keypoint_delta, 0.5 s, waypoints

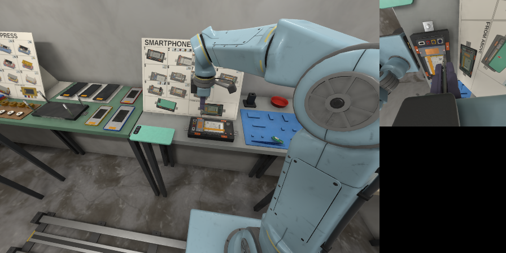R 46 323 423, 0 100 0, 5 0 100, 7. Base. Head 8 46. Camera 427, 0 72 70, 100 0 0

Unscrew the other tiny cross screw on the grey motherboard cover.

R495500501486500518518500484 B500500500
